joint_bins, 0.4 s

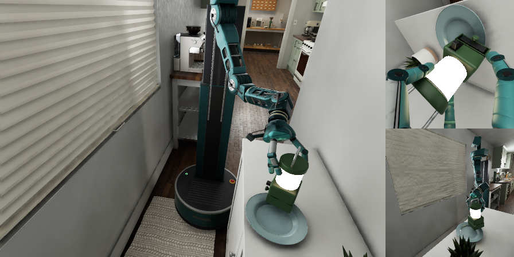R joints -34 32 68 -56 -56 -81, 665 284 1044, 62 27 -74, -68 65 -34, 98, tips 0 -42 152, 73 42 152, -40 23 154. Torso joints 811. Camera 1219 80 1482, -85 -15 -51, -20 98 3

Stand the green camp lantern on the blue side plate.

143 152 76 116 155 149 144 128 128 128 128 128 128 128 128 128 128
